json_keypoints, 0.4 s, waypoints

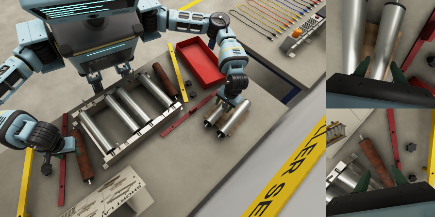R 501 -296 929, 0 -1 -100, -26 -97 0, 58. L 551 447 851, 1 0 -100, -93 -37 -1, 58. Base. Camera 854 -72 1716, -43 24 -87, 44 90 3
{"right": {"points": [500.9, -295.3, 1048.8, 511.0, -258.4, 928.6, 490.7, -333.4, 929.0]}, "left": {"points": [550.4, 447.2, 970.6, 514.9, 432.9, 850.4, 587.4, 461.4, 850.8]}, "base": [0.0, 0.0, 0.000]}

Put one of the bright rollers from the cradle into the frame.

{"right": {"points": [501.0, -295.3, 1048.8, 511.1, -258.4, 928.6, 490.8, -333.4, 929.0]}, "left": {"points": [550.6, 446.6, 944.8, 515.1, 432.4, 824.5, 587.6, 460.9, 825.0]}, "base": [0.0, -0.1, 0.000]}
